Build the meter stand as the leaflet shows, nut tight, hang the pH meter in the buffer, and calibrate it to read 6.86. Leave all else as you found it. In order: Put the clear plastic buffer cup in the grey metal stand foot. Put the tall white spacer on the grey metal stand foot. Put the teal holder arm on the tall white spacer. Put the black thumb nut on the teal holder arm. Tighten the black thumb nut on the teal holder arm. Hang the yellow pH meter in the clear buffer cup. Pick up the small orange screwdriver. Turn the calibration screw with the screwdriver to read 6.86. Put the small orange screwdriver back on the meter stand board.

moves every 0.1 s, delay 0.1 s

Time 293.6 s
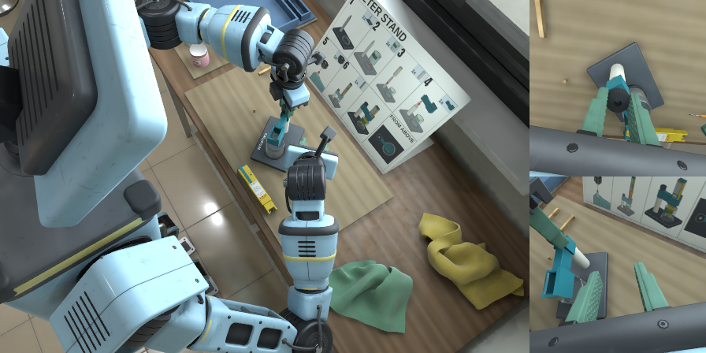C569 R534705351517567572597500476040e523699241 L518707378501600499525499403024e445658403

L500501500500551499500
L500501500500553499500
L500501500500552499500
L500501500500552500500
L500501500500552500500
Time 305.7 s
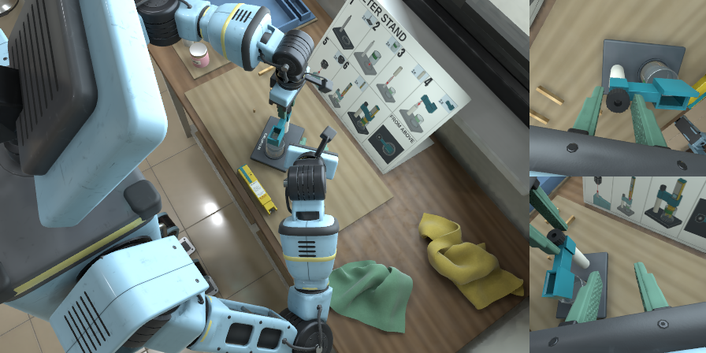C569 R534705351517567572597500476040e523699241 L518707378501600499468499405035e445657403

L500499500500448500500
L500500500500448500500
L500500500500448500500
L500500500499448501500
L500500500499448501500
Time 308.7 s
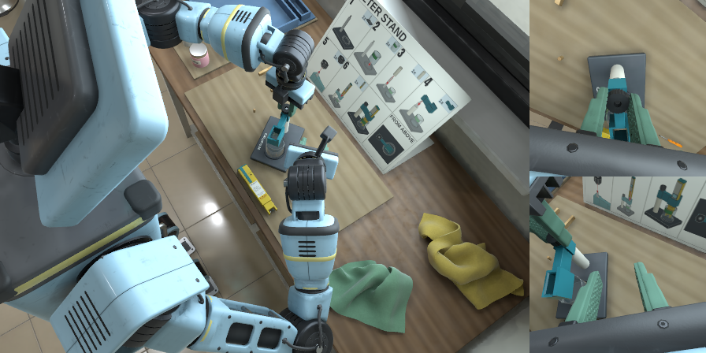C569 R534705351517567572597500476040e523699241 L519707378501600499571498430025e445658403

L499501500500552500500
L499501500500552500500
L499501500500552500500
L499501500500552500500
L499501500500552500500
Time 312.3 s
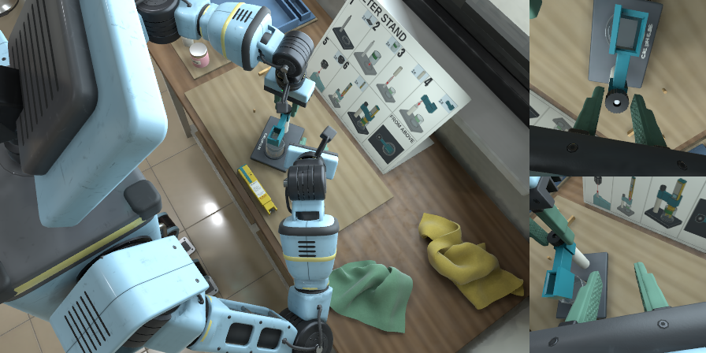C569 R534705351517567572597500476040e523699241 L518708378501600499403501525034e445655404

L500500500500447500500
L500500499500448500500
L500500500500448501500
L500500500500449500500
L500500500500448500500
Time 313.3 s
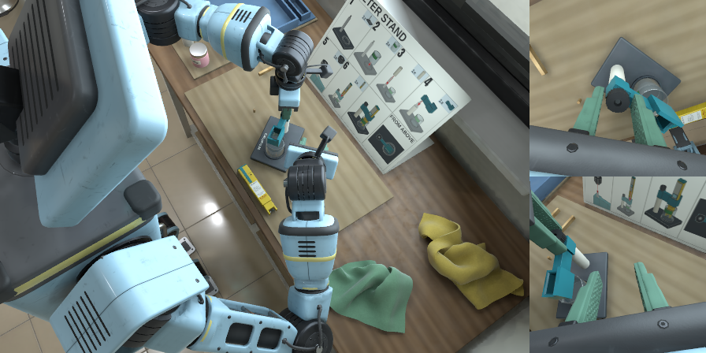C569 R534705351517567572597500476040e523699241 L518707378502600498518498402034e445657404

L500501500500448501500
L500500500500448500500
L500500500500449500500
L500500500500466500500
L500500500500487500500
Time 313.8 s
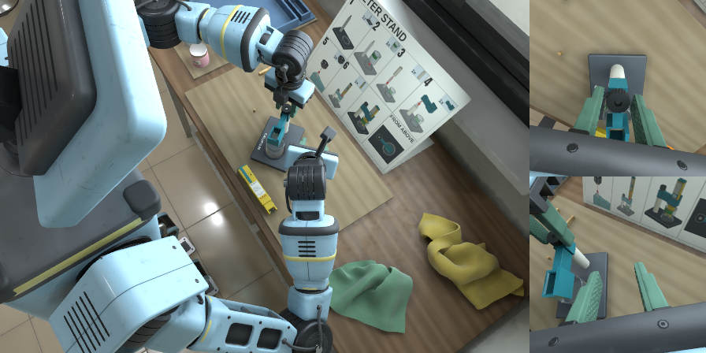C569 R534705351517567572597500476040e523699241 L518708378502600499588498452034e445658403

hold
L500500500500500500466
hold
hold
hold
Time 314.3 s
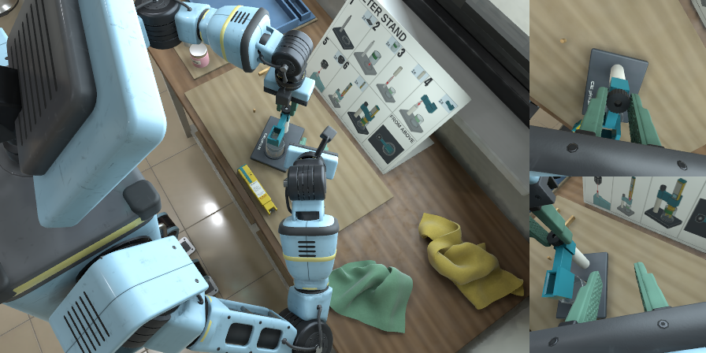C569 R534705351517567572597500476040e523699241 L519708378502600499593498463025e445659403

L500500500500502500500
L500500500500518500500
L500500500500538500500
L500500500500548500500
L500500500500551500500
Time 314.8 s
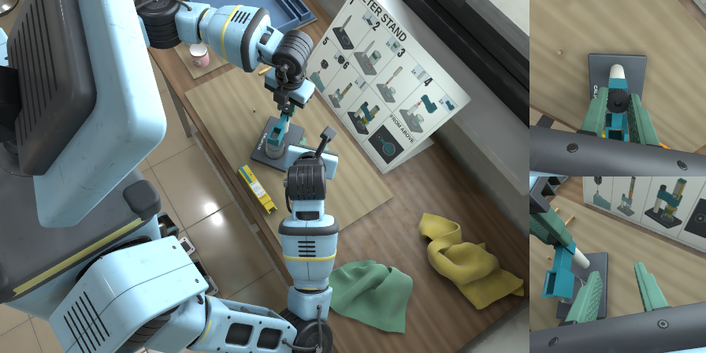C569 R534705351517567572597500476040e523699241 L518708378502600498572498431024e445658403

L500500500500551500500
L500500500501551500500
L500500500501551499500
L500500500500551499500
L500500500500551500500
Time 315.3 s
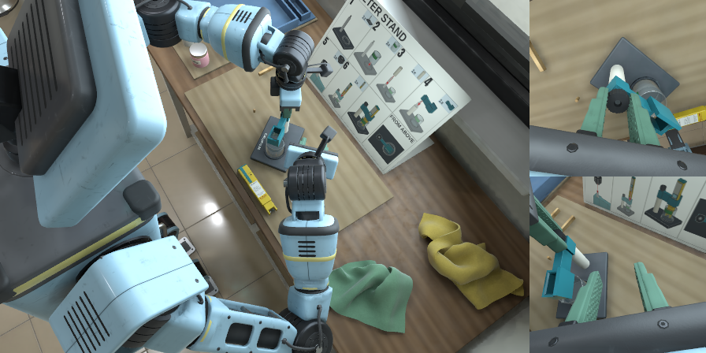C569 R534705351517567572597500476040e523699241 L518708378501600499483499401024e445656403

L500500500500551499500
L500500500500551499500
L500500500500551500500
L500500500500551499500
L500500500500551499500
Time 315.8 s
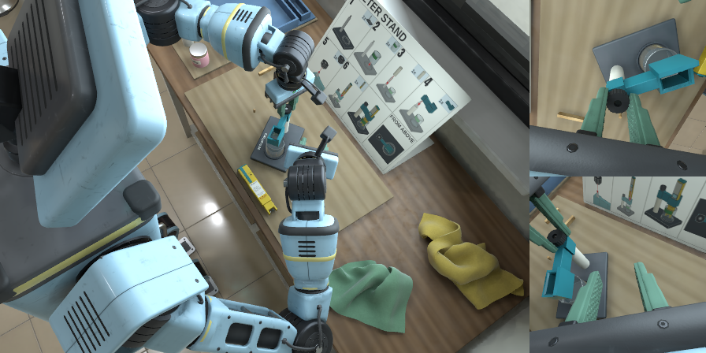C569 R534705351517567572597500476040e523699241 L518708378501600499409500459024e445655403

L500500500501551499500
L500500500500551499500
L500500500500551500500
L500500500500551499500
L500500500500551499500
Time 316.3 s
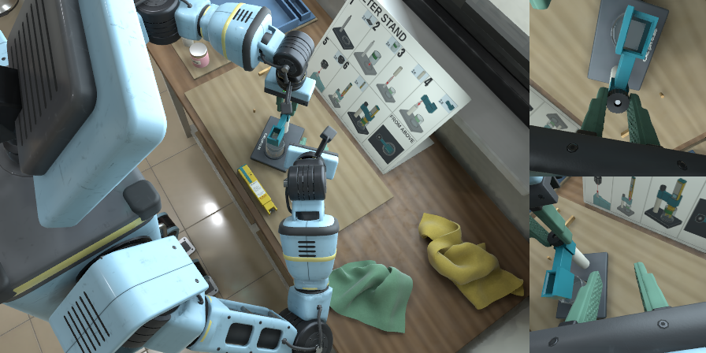C569 R534705351517567572597500476040e523699241 L519708378501600499414501552025e445655403

L499500500500551500500
L499500500500535500500
L500500500500514500500
hold
hold
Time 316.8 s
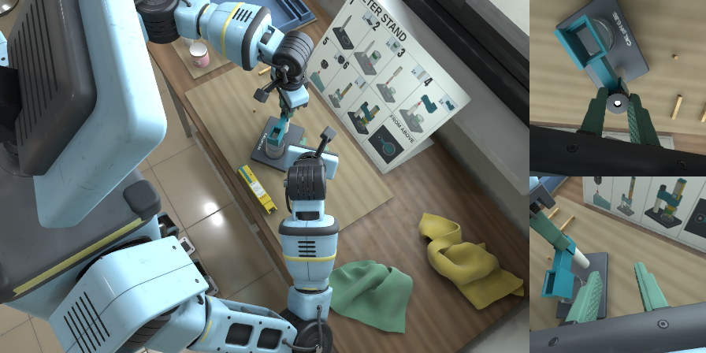C569 R534705351517567572597500476040e523699241 L518708378501600499458501591025e445654403

L500500501500501500513
hold
L500500500
hold
L500497500
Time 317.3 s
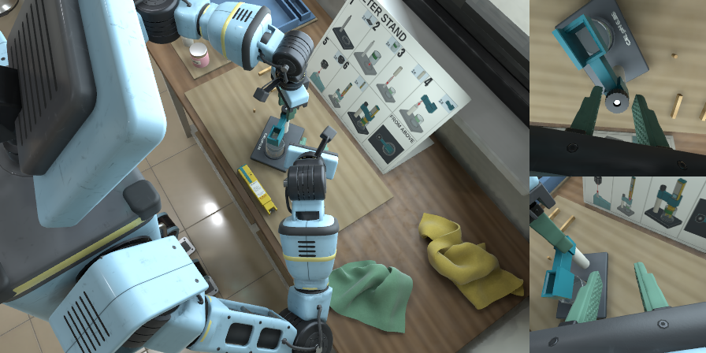C569 R534705351517567572597500476040e523699241 L518708378501600499458501591038e445654404

L500489500
L499482500499497499529
L497480502497493497500
L495483504494489496523
L495491504492486495500
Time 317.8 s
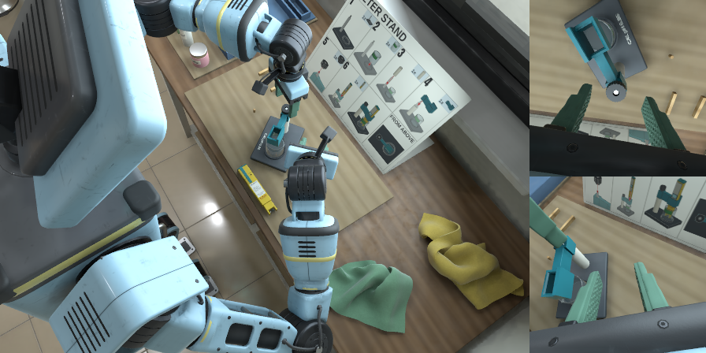C569 R534705351517567572597500476040e523699241 L517699379505600495450507586070e442651407

L495497504492485495500
L495499505491485495500
L495498504490486495500
L495499504490486496500
R498498502500500500516 L495498505490486497500
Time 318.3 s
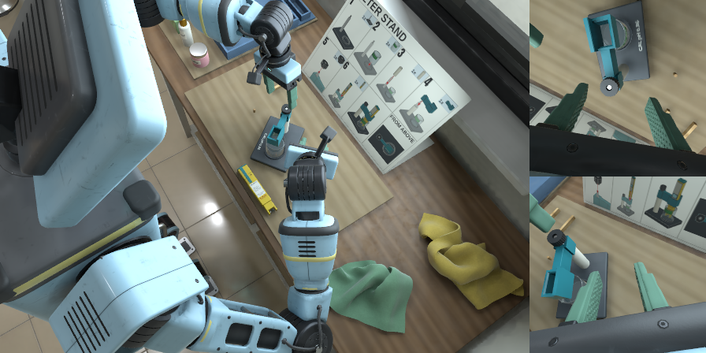C569 R534705351517567572597500476040e523699241 L514698381518596481430527566070e432655417

R493495507 L495499504489486497500
R484491513498499499500 L495498504489486497500
R472488519494498497500 L494498505488486498500
R463489521491498495500 L494498505488486498500
R459494518488497494500 L494499505489487497500
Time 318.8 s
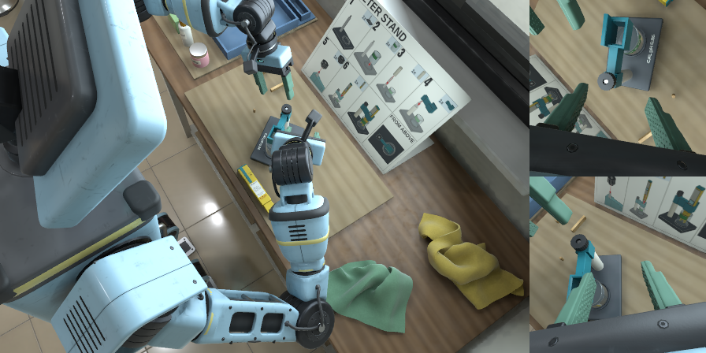C569 R524700358518570569598496478056e525699250 L512697384529590468418541540070e424660422

R460499511486495493500 L495498505489487497500
R463501504484494493500e504483540 L495498505488487498500
R468503499484495494500e508475534 L495498505487487499500
R473504497484494495500e508472530 L495497505487488499500
R477506495483493496500e506474527 L494498505486489500500
